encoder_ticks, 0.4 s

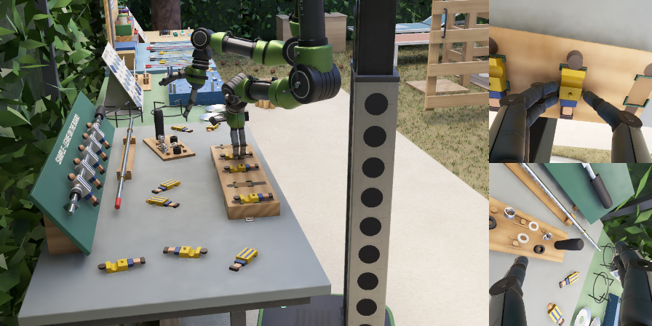R joints 14 -4 104 13 -94 12, 541 -301 996, 70 -12 -71, 60 -45 66, 126, tips 0 -75 146, 12 74 147, -12 74 147. L joints -48 -13 96 22 -49 146, 293 -61 879, -2 -1 -100, 30 -95 0, 37, tips 0 27 145, 12 -27 147, -12 -26 146. Torso joints 810. Base. Camera 50 1741 1514, 11 -93 -35, -99 -11 -3
2205,2005,3234,2200,973,2189,126,0,-75,146,12,74,147,-12,74,147,1506,1900,3146,2300,1495,3709,37,0,27,145,12,-27,147,-12,-26,146,810,0,0,2048

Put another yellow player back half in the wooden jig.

2206,2005,3235,2200,973,2189,126,0,-75,146,12,74,147,-12,74,147,1507,1899,3144,2303,1498,3706,41,0,30,145,12,-28,147,-12,-29,147,810,0,0,2048
